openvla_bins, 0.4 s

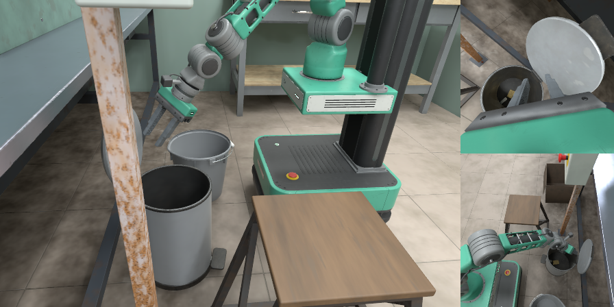R -222 -49 936, -58 76 29, -73 -65 23, 40. Camera 945, 3 -87 -50

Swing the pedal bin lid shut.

108 72 98 175 98 124 94
